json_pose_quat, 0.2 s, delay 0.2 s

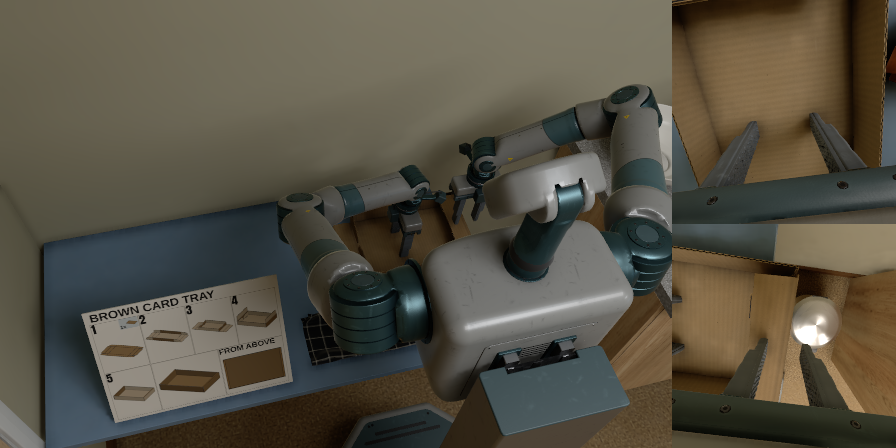R 552 -219 71, 0 1 -100, 0 -100 -1, 45. L 550 -35 15, 0 0 -100, -100 0 0, 70. Base. Camera -386 438 1550, 55 -17 -82, -24 -97 4
{"right": {"position": [0.552, -0.219, 0.071], "rotation": [0.006, -1.000, 0.001, 0.001], "gripper": 0.045}, "left": {"position": [0.550, -0.035, 0.015], "rotation": [0.000, 0.708, -0.706, 0.000], "gripper": 0.070}, "base": [0.000, 0.000, 0.000]}

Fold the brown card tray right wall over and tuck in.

{"right": {"position": [0.553, -0.228, 0.071], "rotation": [0.001, -1.000, 0.001, 0.001], "gripper": 0.044}, "left": {"position": [0.549, -0.035, 0.006], "rotation": [0.002, 0.708, -0.706, -0.001]}}
